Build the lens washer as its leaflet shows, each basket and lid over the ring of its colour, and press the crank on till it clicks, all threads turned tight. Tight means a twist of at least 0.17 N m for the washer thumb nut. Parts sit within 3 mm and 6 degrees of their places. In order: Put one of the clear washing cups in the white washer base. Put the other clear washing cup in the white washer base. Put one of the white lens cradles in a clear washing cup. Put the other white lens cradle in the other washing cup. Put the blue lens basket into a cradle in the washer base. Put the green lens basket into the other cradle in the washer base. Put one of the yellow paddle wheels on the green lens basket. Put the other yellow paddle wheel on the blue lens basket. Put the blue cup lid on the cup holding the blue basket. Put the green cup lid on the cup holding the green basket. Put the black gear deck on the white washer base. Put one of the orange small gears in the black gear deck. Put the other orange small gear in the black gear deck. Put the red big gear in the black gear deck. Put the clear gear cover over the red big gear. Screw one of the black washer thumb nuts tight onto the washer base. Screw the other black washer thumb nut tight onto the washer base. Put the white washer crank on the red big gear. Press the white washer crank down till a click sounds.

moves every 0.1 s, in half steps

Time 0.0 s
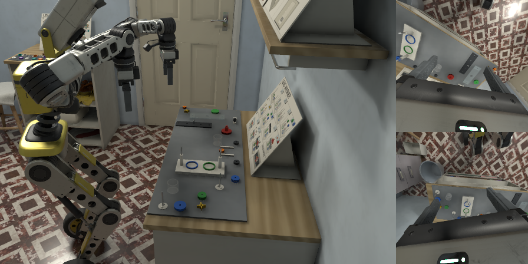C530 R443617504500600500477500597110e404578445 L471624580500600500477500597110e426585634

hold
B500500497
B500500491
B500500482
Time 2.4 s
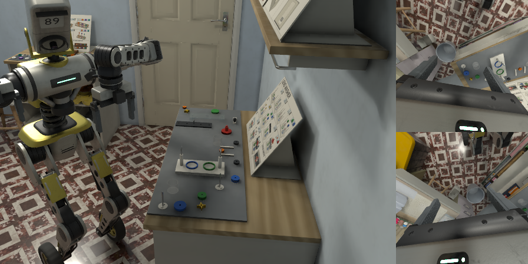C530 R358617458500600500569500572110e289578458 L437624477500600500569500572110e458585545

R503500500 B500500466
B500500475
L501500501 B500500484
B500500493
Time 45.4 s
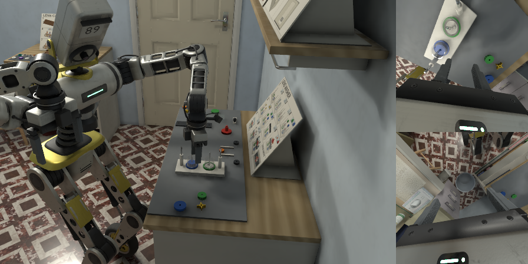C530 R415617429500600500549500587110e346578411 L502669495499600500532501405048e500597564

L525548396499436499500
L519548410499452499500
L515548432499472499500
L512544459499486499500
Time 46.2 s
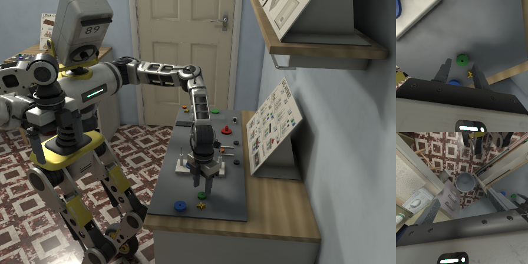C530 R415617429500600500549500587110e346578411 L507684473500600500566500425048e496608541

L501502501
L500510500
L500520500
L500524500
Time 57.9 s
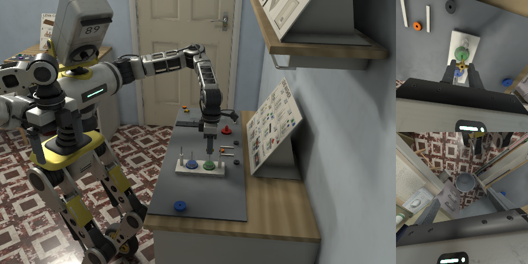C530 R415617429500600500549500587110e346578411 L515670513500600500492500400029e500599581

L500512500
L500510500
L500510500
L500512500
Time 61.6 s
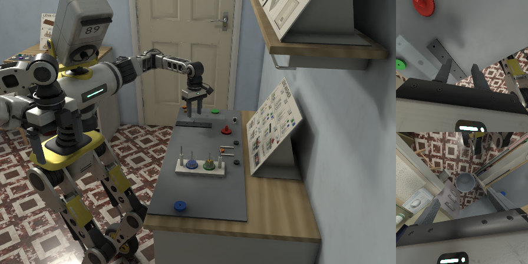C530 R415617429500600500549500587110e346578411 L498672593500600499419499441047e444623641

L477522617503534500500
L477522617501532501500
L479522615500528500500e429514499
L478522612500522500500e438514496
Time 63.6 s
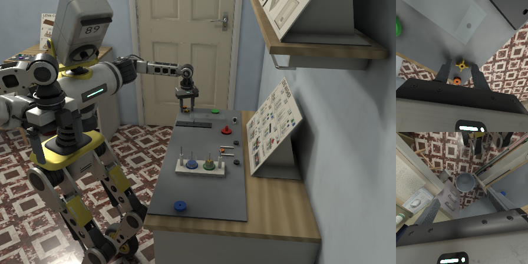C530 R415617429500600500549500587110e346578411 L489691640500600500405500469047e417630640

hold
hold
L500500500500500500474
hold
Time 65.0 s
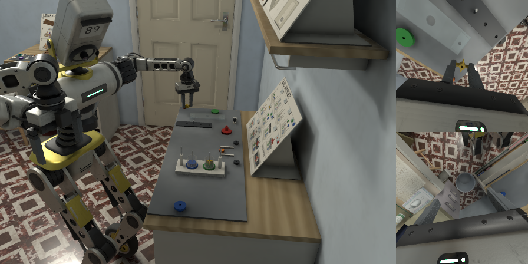C530 R415617429500600500549500587110e346578411 L490678627500600501408501462029e419628641

L509478381499470501500e548498505
L509486381497466500500e562494501
L510488380499462499500e575490500
L510488380500458500500e589482497
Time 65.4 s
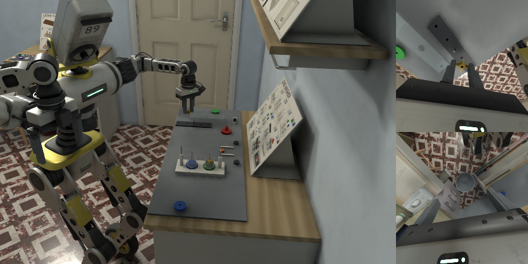C530 R415617429500600500549500587110e346578411 L492674601500600501420501440029e433627642

L510486380499454501500
L510486380497454500500
L509488378499454499500
L509488378499454499500
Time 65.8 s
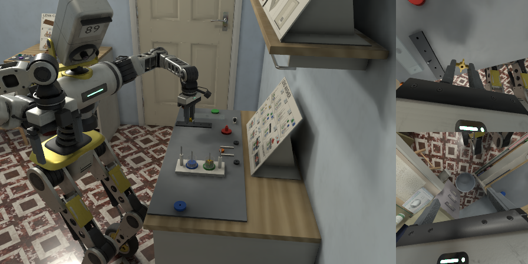C530 R415617429500600500549500587110e346577411 L494671574500600501445501416029e458617636

L509488378497454500500
L509488378497458500500
L511486378497462500500e598440400
L511486378497466500500e584444392
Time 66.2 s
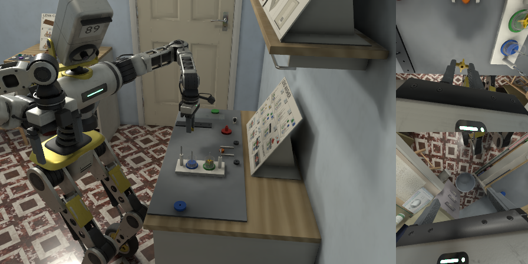C530 R415617429500600500549500587110e346578411 L496669548500600501474501403029e483603617

L511486378497472500500e570454384
L509490381497478500500
L509496395497486500500
L508500414
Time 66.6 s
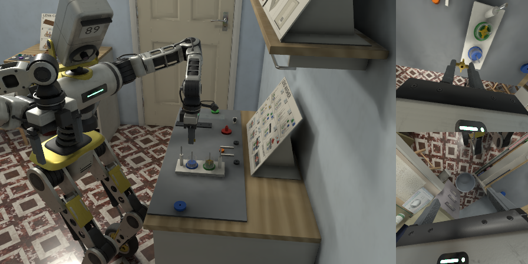C530 R415617429500600500549500587110e346578411 L497667523500600501491501400029e496595593

L507506443499498499500
L504508467
L501506487
hold
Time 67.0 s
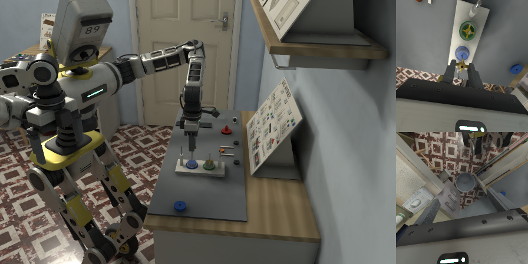C530 R415617429500600500549500587110e346578411 L498668514500600500492500400029e498595584

hold
hold
L500504500
L499506499
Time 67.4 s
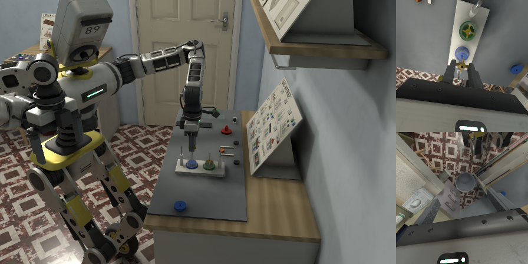C530 R415617429500600500549500587110e346578411 L498668514500600500492500400029e498595584

L499508499
L500510500
L500512500
L500512500
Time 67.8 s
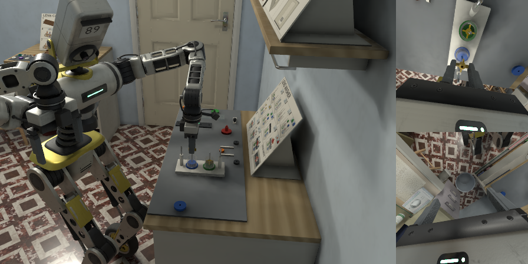C530 R415617429500600500549500587110e346578411 L498671514500600500492500400029e499596584

L500510500
L500510500
L500512500
L500512500
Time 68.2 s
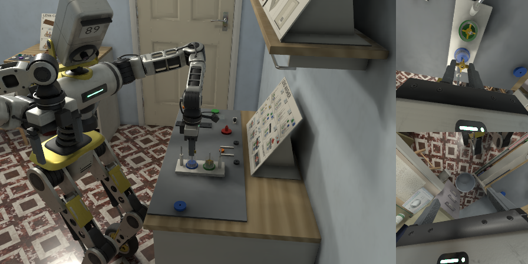C530 R415617429500600500549500587110e346578411 L498673514500600500492500400029e499598583

L500512500
L500510500
L500510500
L500512500
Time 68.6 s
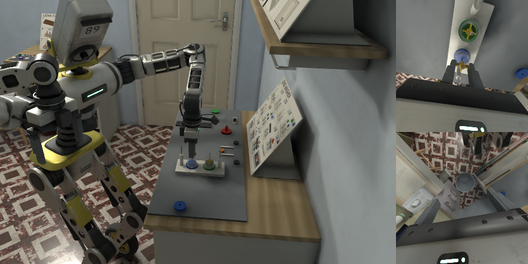C530 R415617429500600500549500587110e346578411 L498676514500600500492500400029e499599583

L500512500
L500510500
L500510500
hold
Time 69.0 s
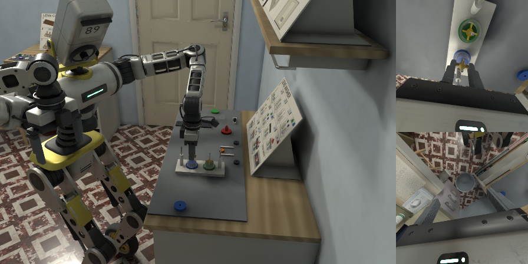C530 R415617429500600500549500587110e346578411 L498678514500600500492500400029e499600583

L500502500
hold
hold
L500500500500500500515
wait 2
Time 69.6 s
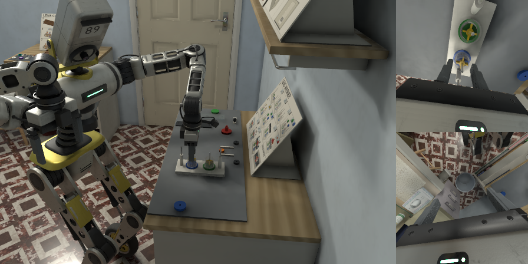C530 R415617429500600500549500587110e346578411 L498678514500600500492500400044e499600583

hold
L500492500e499490499
L500478500
L498458493
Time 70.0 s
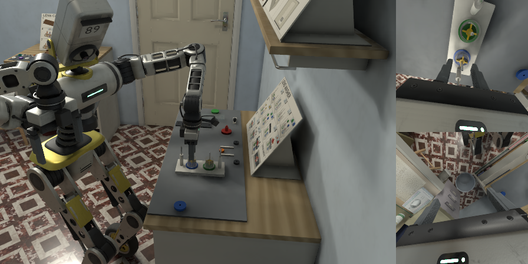C530 R415617429500600500549500587110e346578411 L498676514500600500492500400044e499598583

L498438482
L494444463501500501514
L490472441
L488504420
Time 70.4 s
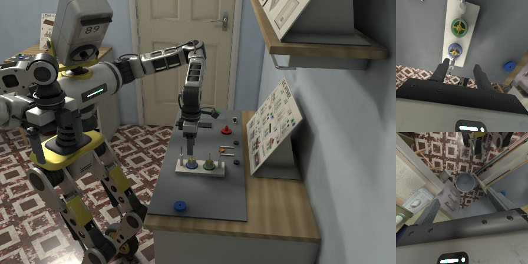C530 R415617429500600500549500587110e346578411 L497665506500600500492500400058e499594576

L485526403
L483536393e496516391
L482538391e488522389
L482538391e479526394
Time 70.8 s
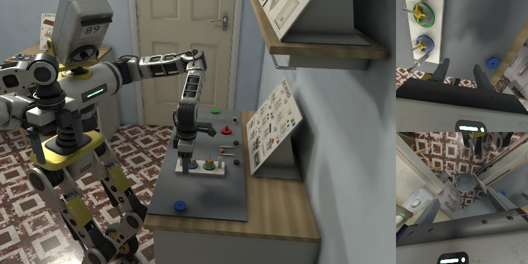C530 R415617429500600500549500587110e346578411 L493672483499600501492501400058e498598552

L482536394e472536399
L485536406e468540412
L488534422e467534427
L493530446
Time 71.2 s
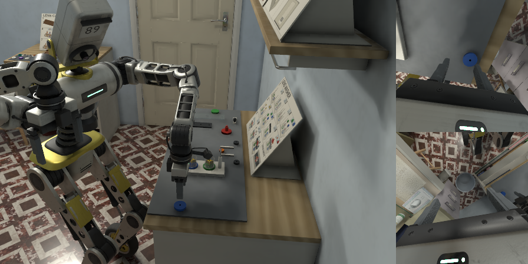C530 R415617429500600500549500587110e346578411 L489680463499600501492501400058e491606532

L497526472
L500518489
hold
hold
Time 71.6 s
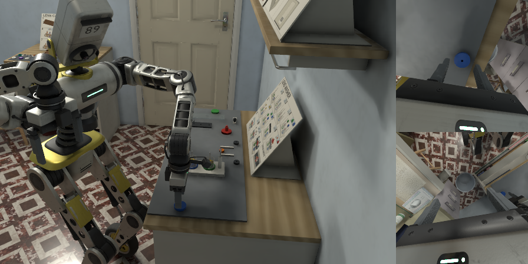C530 R415617429500600500549500587110e346578411 L489684459500600501492501400058e489609527

hold
L503510500
L500520500
L500524500
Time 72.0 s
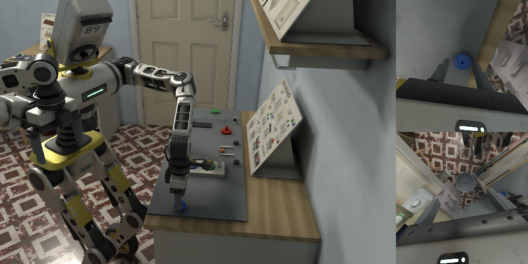C530 R415617429500600500549500587110e346578411 L489687459500600501492501400058e489610527

L500522500
L500518500
L500512500
L500508500
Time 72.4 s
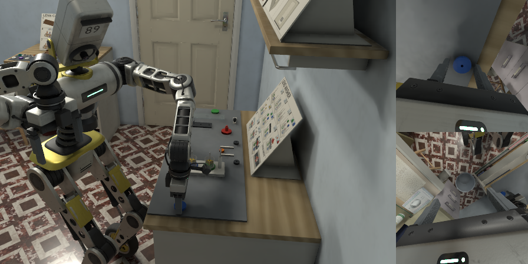C530 R415617429500600500549500587110e346578411 L489690459500600501492501400058e489612527

hold
hold
L500500500500500500471
hold
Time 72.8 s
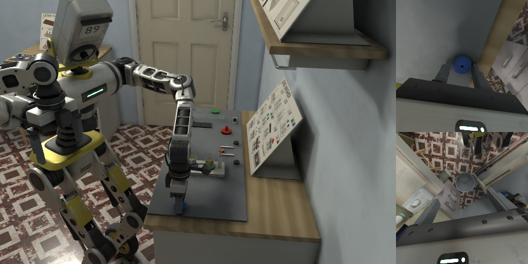C530 R415617429500600500549500587110e346578411 L489691459500600500492500400038e489612527

hold
hold
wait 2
L500484503
L502466510
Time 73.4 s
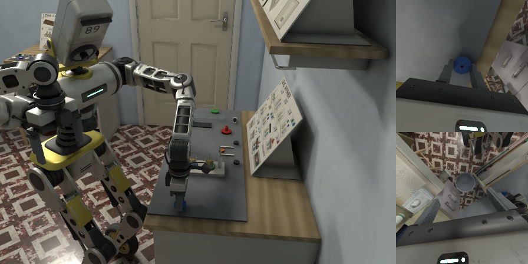C530 R415617429500600500549500587110e346578411 L489688459500600500491500400038e489612527

L506448534
L511436563
L515438589
L515448603
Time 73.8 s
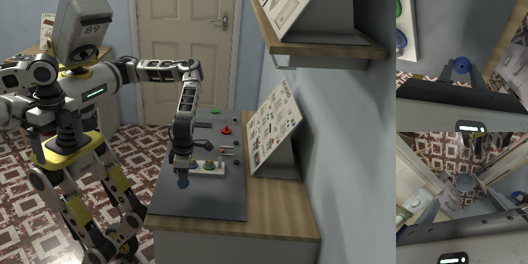C530 R415617429500600500549500587110e346578411 L492675474500600500492500400038e496602541

L518456609
L520460613
L518466614e507470614
L517470610
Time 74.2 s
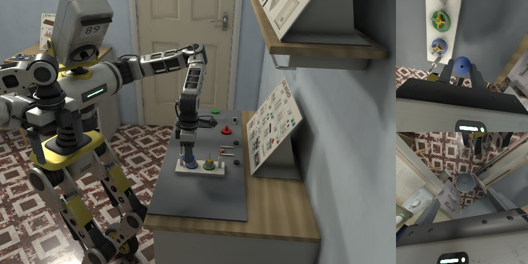C530 R415617429500600500549500587110e346578411 L495668496500600500492500400038e500594566

L515480597
L513492579
L510506551500500500500
L503514525
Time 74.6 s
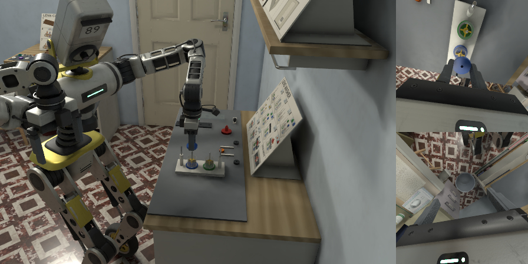C530 R415617429500600500549500587110e346578411 L498666513500600499492499400038e498594583

L502512510
hold
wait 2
L500502500
L500504500
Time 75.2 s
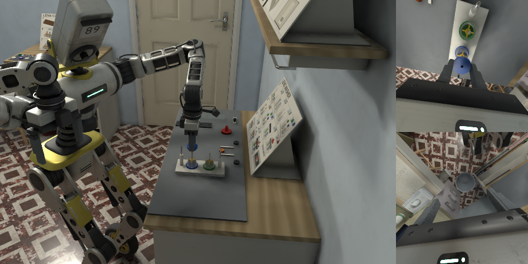C530 R415617429500600500549500587110e346578411 L498667514500600500492500400038e498595584

L500508500
L500510500
L501510499
L501510499
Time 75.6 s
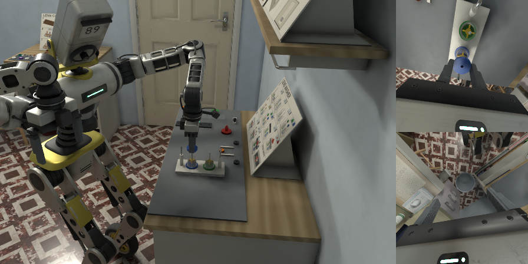C530 R415617429500600500549500587110e346578411 L498669514500600500492500400038e498596584

L500512500
L499512501
L500512500
L500510500
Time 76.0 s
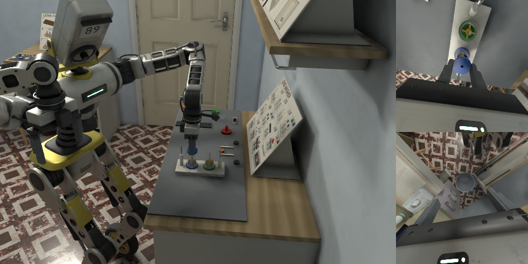C530 R415617429500600500549500587110e346578411 L498672514500600500492500400038e499597584

L500510500
L500512500
L500512500
L500512500
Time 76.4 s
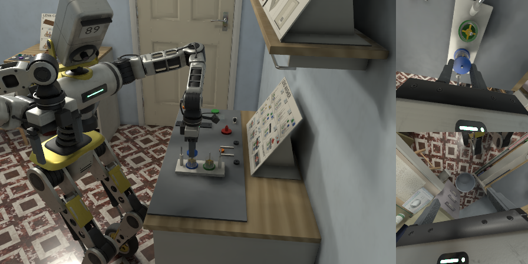C530 R415617429500600500549500587110e346578411 L498674514500600500492500400038e499598583

L500510500
L500510500
L500510500
L500512500
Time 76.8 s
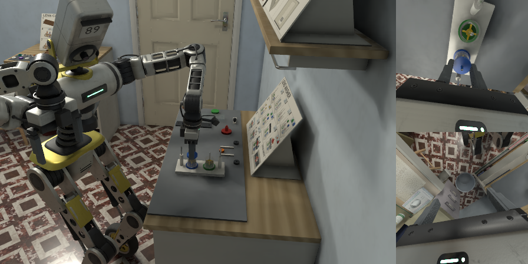C530 R415617429500600500549500587110e346578411 L498677514500600500492500400038e499599583

L500510500
L500510500
hold
hold
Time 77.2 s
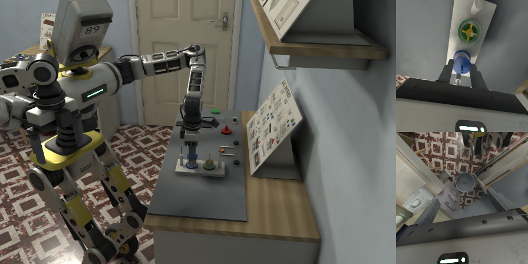C530 R415617429500600500549500587110e346578411 L498678514500600500492500400038e499600582

L500502500500500500518
hold
L500500500
hold
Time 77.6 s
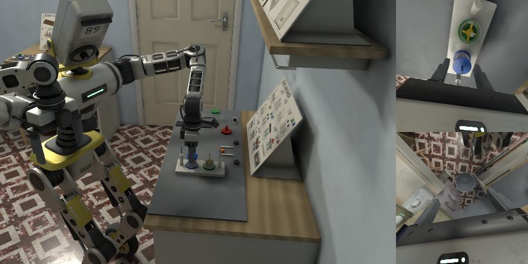C530 R415617429500600500549500587110e346578411 L498678514500600500492500400056e500600582

L500492500
L500480500
L500460506e493476510
L505438518500502500500
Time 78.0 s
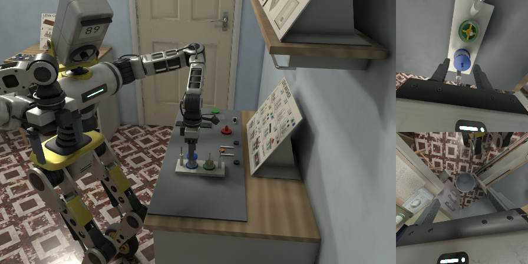C530 R415617429500600500549500587110e346578411 L498674515500600500492500400056e499597584

L509434537500504500503
L514458563500508500500
L520486589501512501500
L524506606501514501500
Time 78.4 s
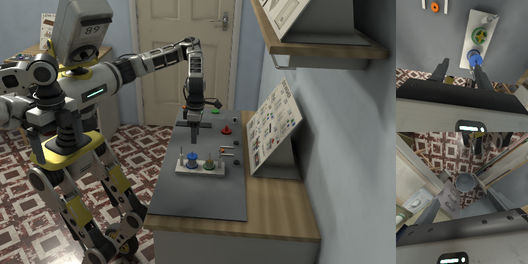C530 R415617429500600500549500587110e346578411 L501664528500600500486500401059e494596599

L525516613500518500500
L525520615501524499500e441536596
L525518615503526500500e437532583
L527518614501528501500
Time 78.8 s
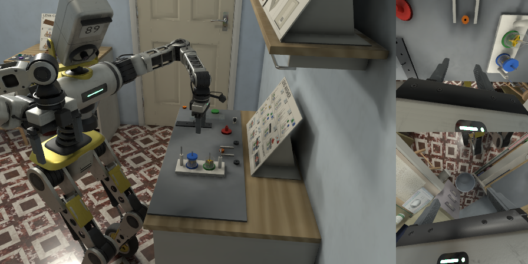C530 R415617429500600500549500587110e346578411 L507668553500600500469500405059e481604620

L527518614500528500500
L527518617501530499500
L525518615501530499500
L527518614503530500500
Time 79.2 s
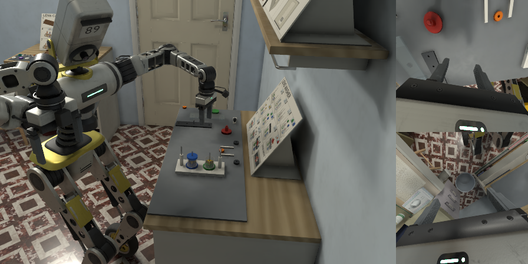C530 R415617429500600500549500587110e346578411 L513672579500600499449499414059e465614633

L528518615501530501500
L528516615500528500500
L527516614501526499500e462524514
L527518614501524499500e476520508
